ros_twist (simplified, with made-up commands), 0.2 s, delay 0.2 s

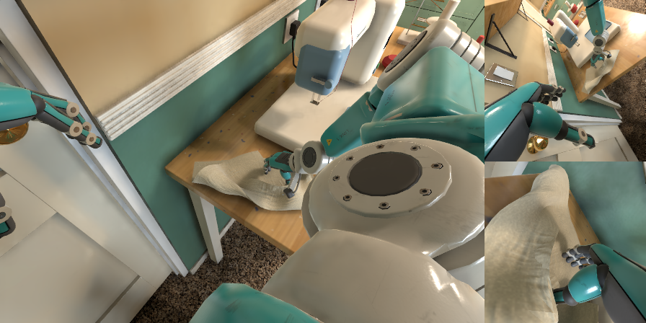R 201 -378 770, 0 -5 -100, 99 -15 1, 49, tips 10 1 82, 14 60 83, 3 60 83, -8 60 80, -18 62 71. L 247 -67 1109, 0 0 -100, -26 97 0, 63, tips 10 8 81, 14 -69 82, 3 -70 83, -8 -70 80, -19 -69 68. Head -55 52. Camera 81 -63 1253, 35 -50 -79, -82 -57 0

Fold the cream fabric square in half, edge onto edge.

right_twist: {linear: {x: 0.000, y: -0.005, z: -0.010}, angular: {x: 0.00, y: 0.00, z: 0.00}}
right_gripper: {position: 0.063}
right_thumb: {thumb_x: 0.004, thumb_y: -0.021, thumb_z: -0.011}
right_index: {index_x: 0.001, index_y: 0.018, index_z: -0.007}
right_middle: {middle_x: 0.002, middle_y: 0.018, middle_z: -0.006}
right_ring: {ring_x: 0.000, ring_y: 0.000, ring_z: 0.000}
right_little: {little_x: 0.000, little_y: 0.000, little_z: 0.000}
left_twist: {linear: {x: 0.000, y: -0.004, z: 0.000}, angular: {x: 0.00, y: 0.00, z: 0.00}}
left_gripper: {position: 0.063}
left_thumb: {thumb_x: 0.000, thumb_y: 0.000, thumb_z: 0.000}
left_index: {index_x: 0.000, index_y: 0.000, index_z: 0.000}
left_middle: {middle_x: 0.000, middle_y: 0.000, middle_z: 0.000}
left_ring: {ring_x: 0.000, ring_y: 0.000, ring_z: 0.000}
left_little: {little_x: 0.000, little_y: 0.000, little_z: 0.000}
head: {pan: 0.00, tilt: 0.00}
